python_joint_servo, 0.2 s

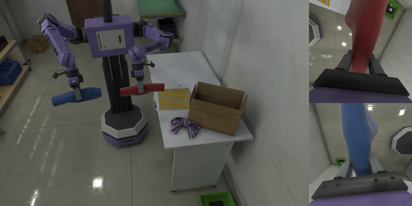R joints 138 23 29 79 119 71 90, 624 -240 358, 21 2 -98, -97 -8 -21, 50. L joints 94 28 97 79 45 106 106, 631 111 339, 31 -1 -95, 95 -3 31, 50. Torso joints 798. Base. Camera 1576 -34 1102, -71 17 -68, 24 97 -1
right.servo_j([2.401, 0.410, 0.499, 1.381, 2.071, 1.231, 1.568])
right.gripper.move(0.050)
left.servo_j([1.636, 0.484, 1.688, 1.383, 0.782, 1.843, 1.843])
left.gripper.move(0.050)
torso.move(0.798)
base.move(0.000, 0.000, 0.000)

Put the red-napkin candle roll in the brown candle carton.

right.servo_j([2.406, 0.411, 0.499, 1.386, 2.070, 1.230, 1.570])
right.gripper.move(0.040)
left.servo_j([1.638, 0.487, 1.689, 1.388, 0.782, 1.845, 1.846])
left.gripper.move(0.040)
base.move(0.009, 0.000, 0.000)
